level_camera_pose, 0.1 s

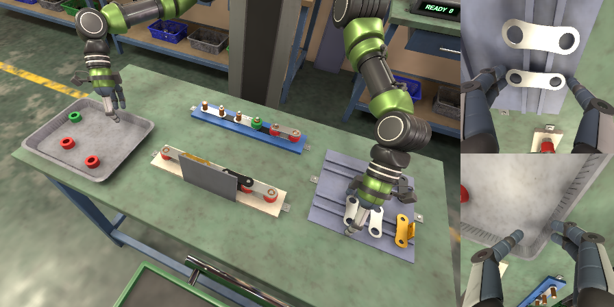R -340 529 583, 1 100 -1, -15 1 99, 44, tips 0 -31 145, 12 30 146, -12 29 146. L 320 576 278, 1 100 2, -40 2 -92, 97, tips 0 58 145, 12 -57 147, -12 -57 147. Base. Camera 1439, 2 78 62, 100 -2 0
R415632396501600499485501599044t500500500i500500500m500500500 L580644319501600502460502408097t500500500i500500500m500500500 B500500500

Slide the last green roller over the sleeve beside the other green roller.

R401633398500600500504500600044 L580644319501600502460502408098t500499500
